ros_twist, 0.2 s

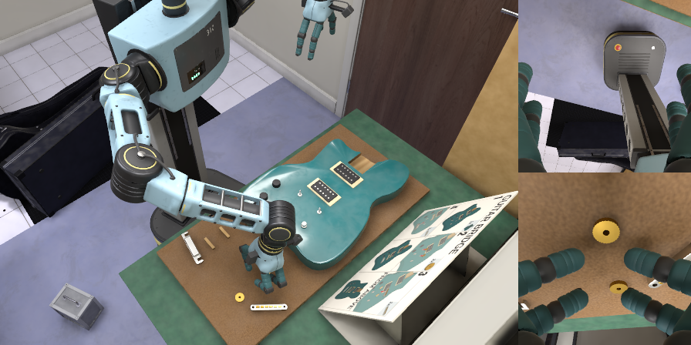R 516 -362 38, -12 -23 -97, 88 -47 0, 26, tips 19 -21 109, 19 21 109, -19 21 109, -19 -21 109. L 350 216 300, 0 0 -100, 0 -100 0, 112, tips 19 66 131, 19 -66 131, -19 -66 131, -19 66 131. Base. Camera 765 -709 1016, -34 50 -80, 85 53 -3

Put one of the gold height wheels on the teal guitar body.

right_twist: {linear: {x: 0.007, y: -0.005, z: -0.044}, angular: {x: 0.00, y: 0.00, z: 0.00}}
right_gripper: {position: 0.026}
right_thumb: {thumb_x: 0.000, thumb_y: 0.000, thumb_z: 0.000}
right_index: {index_x: 0.000, index_y: 0.000, index_z: 0.000}
right_middle: {middle_x: 0.000, middle_y: 0.000, middle_z: 0.000}
right_ring: {ring_x: 0.000, ring_y: 0.000, ring_z: 0.000}
left_twist: {linear: {x: 0.000, y: 0.000, z: 0.000}, angular: {x: 0.00, y: 0.00, z: 0.00}}
left_gripper: {position: 0.112}
left_thumb: {thumb_x: 0.000, thumb_y: 0.000, thumb_z: 0.000}
left_index: {index_x: 0.000, index_y: 0.000, index_z: 0.000}
left_middle: {middle_x: 0.000, middle_y: 0.000, middle_z: 0.000}
left_ring: {ring_x: 0.000, ring_y: 0.000, ring_z: 0.000}
cmd_vel: {linear: {x: 0.000, y: 0.000}, angular: {z: 0.00}}
